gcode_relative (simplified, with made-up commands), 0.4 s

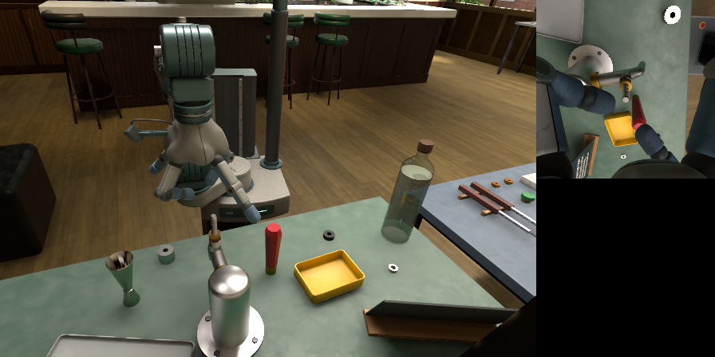R 489 -83 1193, 0 0 -100, -72 69 0, 36, tips 0 -27 127, 124 0 138, 0 28 128, -124 0 138. Base. Camera 987 -54 1556, -82 16 -55, 17 98 4

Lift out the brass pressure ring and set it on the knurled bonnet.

G91 G1 X-0.9 Y17.9 Z-60.2 A0.1 B0.3 C1.7 S29.5
M100 (thumb) 0.0 6.4 -0.9
M100 (index) -8.7 0.0 7.1
M100 (middle) 0.0 -6.6 -0.7
M100 (ring) 8.4 0.0 6.6
